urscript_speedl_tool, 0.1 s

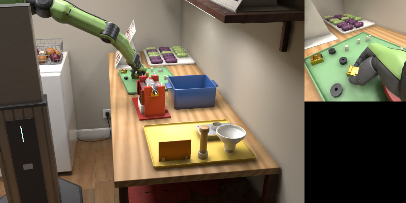R -110 739 2072, -33 86 39, 75 -1 66, 14, tips 15 27 125, 15 67 126, 6 44 74, -10 40 66. Base. Camera 763, 0 40 91, 100 1 0

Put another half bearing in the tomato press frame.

speedl(in_tool([0.000, 0.000, 0.000, 0.00, 0.00, 0.00]), a=5)
rq_move(255)
set_thumb([0.005, 0.085, -0.019])
set_index([0.010, -0.085, -0.019])
set_middle([0.000, 0.000, -0.015])
set_ring([0.000, 0.000, -0.015])
set_base([0.000, 0.000, 0.00])
